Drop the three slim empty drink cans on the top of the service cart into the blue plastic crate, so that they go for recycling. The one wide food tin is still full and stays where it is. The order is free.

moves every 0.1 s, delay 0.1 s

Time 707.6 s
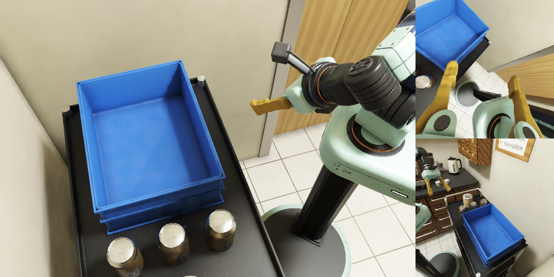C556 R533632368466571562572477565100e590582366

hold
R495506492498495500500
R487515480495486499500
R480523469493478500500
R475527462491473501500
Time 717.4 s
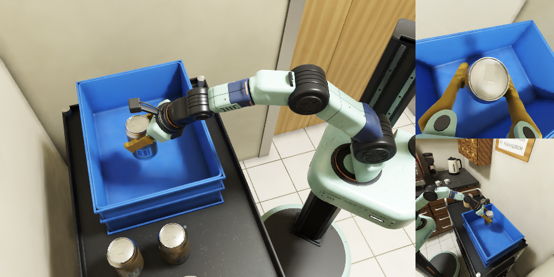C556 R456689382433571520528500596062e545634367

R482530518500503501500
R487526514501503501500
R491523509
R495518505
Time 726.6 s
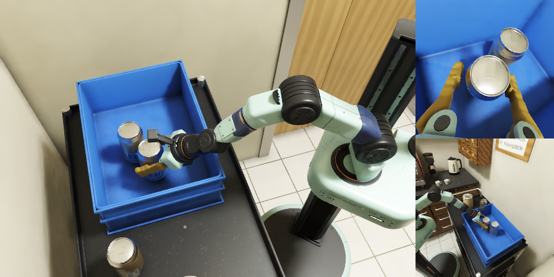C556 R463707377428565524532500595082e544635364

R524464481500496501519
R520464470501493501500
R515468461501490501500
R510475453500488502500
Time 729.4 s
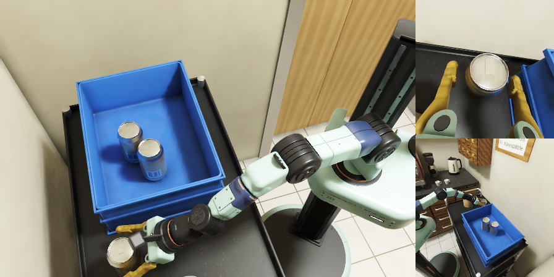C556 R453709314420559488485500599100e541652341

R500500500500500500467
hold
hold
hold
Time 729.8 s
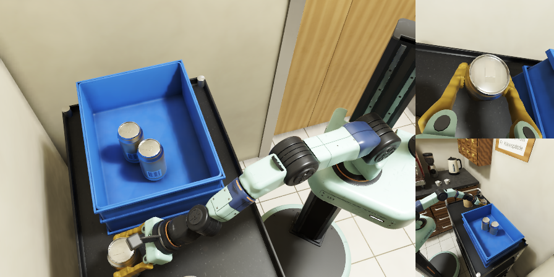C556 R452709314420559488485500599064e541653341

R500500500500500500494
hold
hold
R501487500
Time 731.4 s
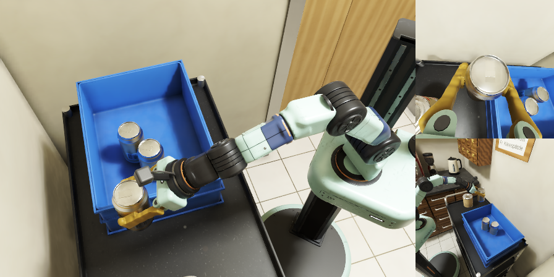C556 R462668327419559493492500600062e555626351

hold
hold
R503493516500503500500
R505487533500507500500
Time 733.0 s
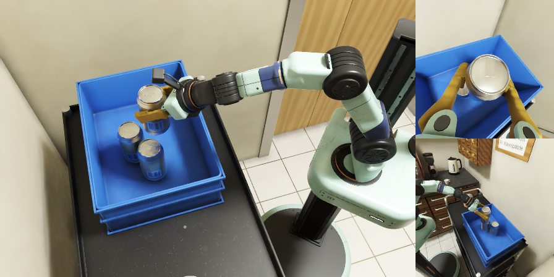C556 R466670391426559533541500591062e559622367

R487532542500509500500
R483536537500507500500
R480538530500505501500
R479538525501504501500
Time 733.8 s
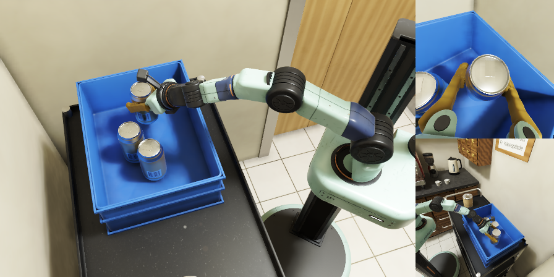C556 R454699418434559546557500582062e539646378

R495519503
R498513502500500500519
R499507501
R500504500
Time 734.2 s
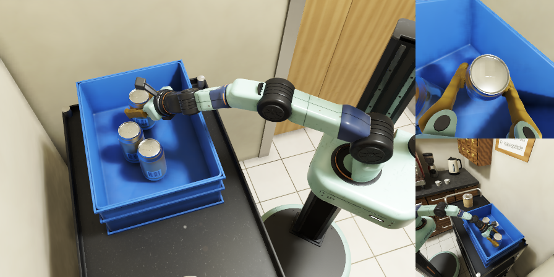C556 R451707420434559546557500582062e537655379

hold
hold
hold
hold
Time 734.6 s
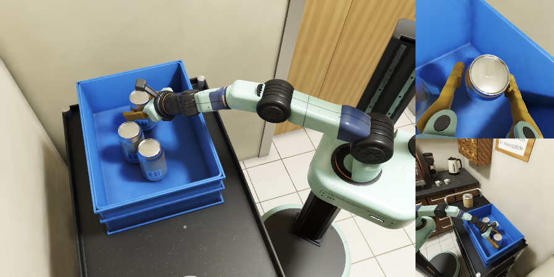C556 R451708420434559546557500582081e536655379

hold
hold
R506491496
R513481491
R518470487
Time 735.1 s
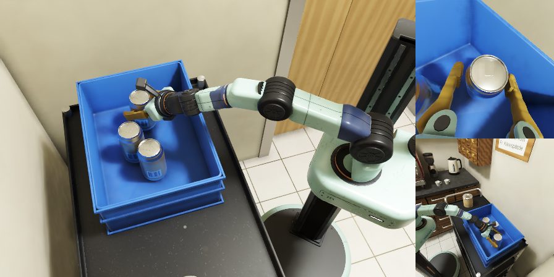C556 R453705419434559546557500582081e537653379

R520463486500500500519
R521458486
R521457486
R520457486
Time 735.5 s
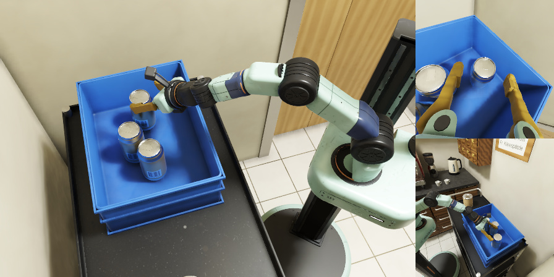C556 R461689413433559546556500583088e544636375

R519459487500501500500
R516466489
R511475492
R506487496
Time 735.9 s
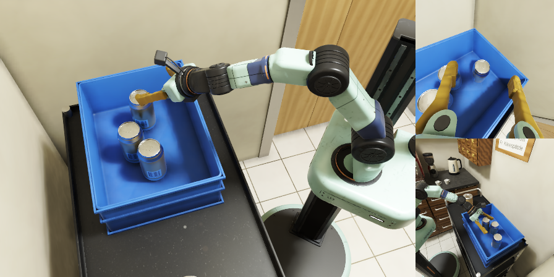C556 R468673408433558546557500582100e555625371

hold
R500500500
hold
hold
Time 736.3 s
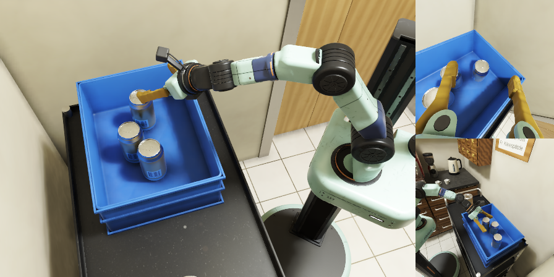C556 R469671407434559546557500582100e557623371

hold
hold
hold
hold
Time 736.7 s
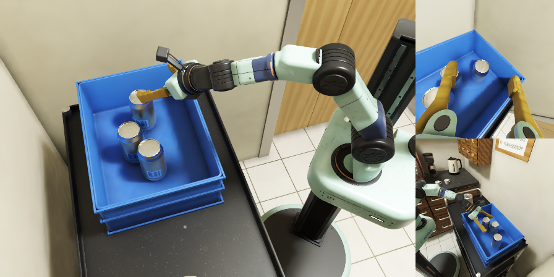C556 R469671407434559546557500582100e557623371

hold
hold
hold
hold
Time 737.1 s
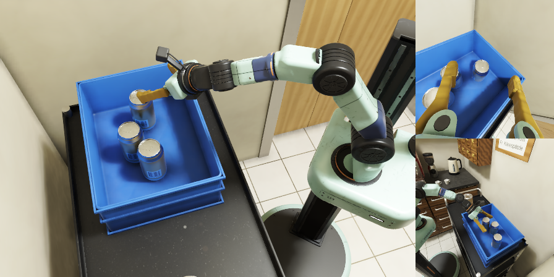C556 R469671407434559546557500582100e557623371

done
